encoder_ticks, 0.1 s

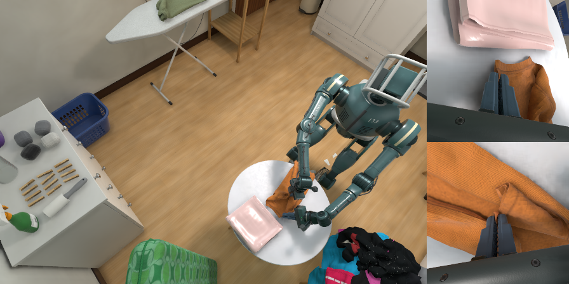R joints 83 -9 -99 33 92 -81 81, 582 23 740, 0 -1 -100, 62 79 -1, 4. L joints 61 3 -19 29 59 -63 159, 706 75 736, 37 -64 -68, -39 -77 50, 3. Torso joints 261. Base. Camera 1215 -14 2134, -34 -33 -88, -73 68 2
2995,1945,926,2425,3097,1130,2967,4,2744,2078,1832,2377,2722,1336,3860,3,261,0,0,2048

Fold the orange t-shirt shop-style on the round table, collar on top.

2995,1945,926,2426,3097,1130,2968,18,2744,2078,1831,2378,2722,1336,3862,0,261,0,0,2048
